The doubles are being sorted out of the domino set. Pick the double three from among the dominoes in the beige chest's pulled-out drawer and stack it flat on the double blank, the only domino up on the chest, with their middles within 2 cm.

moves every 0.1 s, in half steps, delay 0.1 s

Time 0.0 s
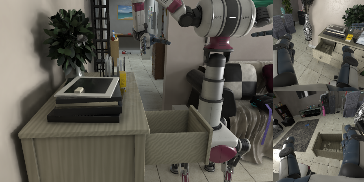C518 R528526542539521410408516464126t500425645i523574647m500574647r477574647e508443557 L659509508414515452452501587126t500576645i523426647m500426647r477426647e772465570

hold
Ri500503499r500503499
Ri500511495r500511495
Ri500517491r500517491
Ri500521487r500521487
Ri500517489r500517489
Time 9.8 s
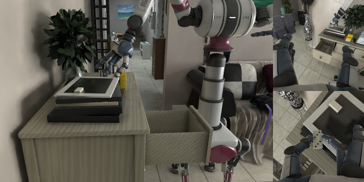C518 R473547469461582459428500569021t500477645i523590639m500516647r477591638e534438531 L659509508414515452452501587126t500576645i523426647m500426647r477426647e772466570

R401512504
R414514505t500505499i500499500m500493498
R433514504i500498501r500504497
R452512504t500506499i500496502m500491497r500503498
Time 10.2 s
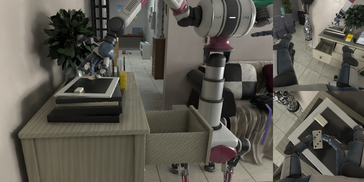C518 R452550470461582459428500569021t500477645i523589639m500516647r477591639e527451527 L659509508414515452452501587126t500576645i523426647m500426647r477426647e772466570

R469508501t500504499i500498501m500494498
Ri500500501r500503497
Ri500502499r500503498
Ri500502499
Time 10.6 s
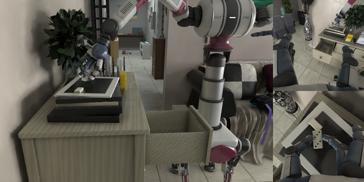C518 R448551470460582459428500569021t500477645i523589640m500516647r477592638e525454527 L659509508414515452452501587126t500576645i523426647m500426647r477426647e772466570

hold
R499500498
R489502488500496500500
R478506474500490500500
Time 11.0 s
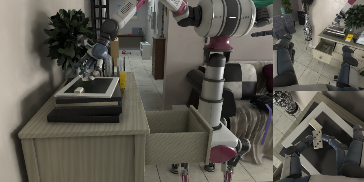C518 R448551469460582458428500569021t500477645i523589639m500516647r477594636e525454527 L659509508414515452452501587126t500576645i523426647m500426647r477426647e772466570

R472510466500484500500
R471512464498482501500
R475514471498488501500
R480516477500494500500
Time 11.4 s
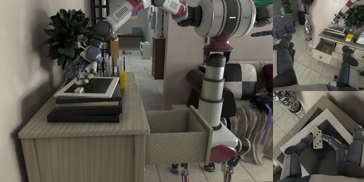C518 R443553462465582454421500561021t500477645i523589639m500516647r477594636e521463526 L659509508414515452452501587126t500576645i523426647m500426647r477426647e772466570

R486518483500496500500m500493497
R492520488m500494498
R497516495498500501500
R499512498
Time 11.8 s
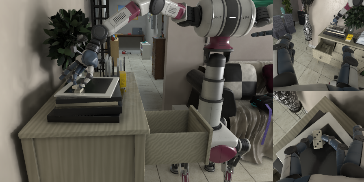C518 R440558459466582454419500559021t500477645i523589639m500516647r477594636e519473525 L659509508414515452452501587126t500576645i523426647m500426647r477426647e772466570

Ri500501499
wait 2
Rt500502499m500497499
Rt500501500i500499501m500499500r500501500
Rt500498500m500502500
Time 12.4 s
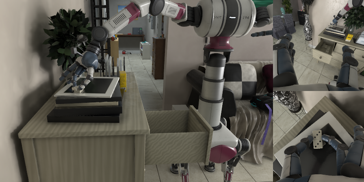C518 R440558459466582454419500559022t500477645i523590638m500516647r477594636e519474525 L659509508414515452452501587126t500576645i523426647m500426647r477426647e772466570

Rt500497500m500503500
Rt500496500m500504500r500500501
Rt500492500i500504497m500510500r500502499
Rt500494500i500508494m500510500r500505496
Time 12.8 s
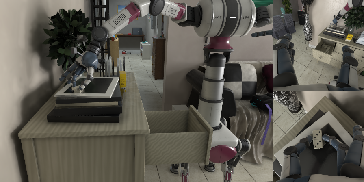C518 R440558459466582454419500559028t500474645i523589639m500520647r477595636e519474525 L659509508414515452452501587126t500576645i523426647m500426647r477426647e772466570

Rt500497500i500510492r500506495
Ri500509493r500504496
Rr500504496
R500492500i500504497r500503497
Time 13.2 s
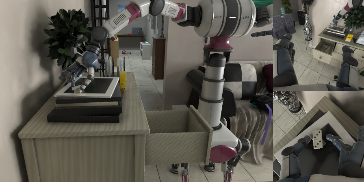C518 R440558459466582454419500559041t500469645i523600631m500528647r477599632e519474525 L659509508414515452452501587126t500576645i523426647m500426647r477426647e772466570

R503476501
R512456499
R521440498498500501500r500501499
R535430495497500502500
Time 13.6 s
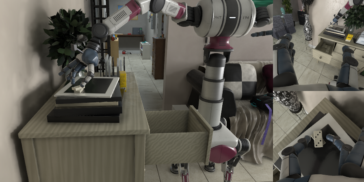C518 R442552459465581453419500559042t500469645i523603629m500529647r477602630e521465525 L659509508414515452452501587126t500576645i523426647m500426647r477426647e772466570

R549428494493500504500
R558434492494500506500
R556448494494500506500
R547462495e532450508
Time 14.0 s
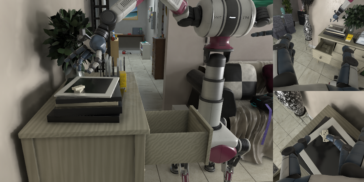C518 R452537458462578450420500559042t500469645i523602629m500529647r477602629e528448528 L659509508414515452452501588126t500576645i523426647m500426647r477426647e772466570

R537474494498500501500e528466503
R524484496e520480501
R512492499e509492499
Re503498498
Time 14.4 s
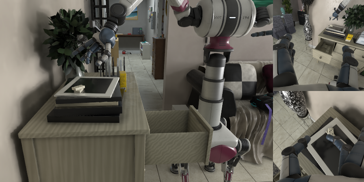C518 R459532457461576448420499559042t500469645i523602629m500529647r477602629e532443529 L659510508414515452452501587126t500576645i523426647m500426647r477426647e772466570

hold
hold
hold
hold
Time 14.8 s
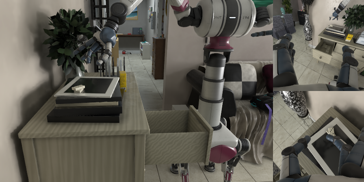C518 R459532457461577449420499559042t500469645i523602629m500529647r477602629e532443529 L659509508414515452452501587126t500576645i523426647m500426647r477426647e772466570

hold
hold
hold
hold
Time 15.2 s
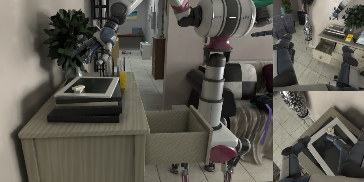C518 R459532457461577449420499559042t500469645i523602629m500529647r477602629e532443529 L659509508414515452452501587126t500576645i523426647m500426647r477426647e772466570

done
